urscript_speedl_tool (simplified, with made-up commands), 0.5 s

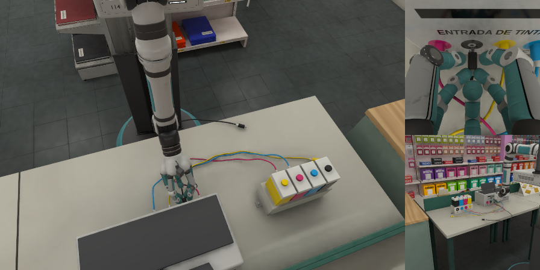R -34 836 284, 22 70 -68, -74 57 35, 23, tips 0 -28 146, 27 -9 146, 6 6 146, 12 -17 93, -7 -4 146. Camera 897, 3 85 53, 100 -4 0

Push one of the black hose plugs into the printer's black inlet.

speedl(in_tool([0.009, -0.012, 0.015, 0.00, 0.00, 0.00]), a=5)
rq_move(223)
set_thumb([0.000, 0.000, 0.000])
set_index([0.000, 0.000, 0.000])
set_middle([0.000, 0.000, 0.000])
set_ring([0.000, 0.000, 0.000])
set_little([0.000, 0.000, 0.000])
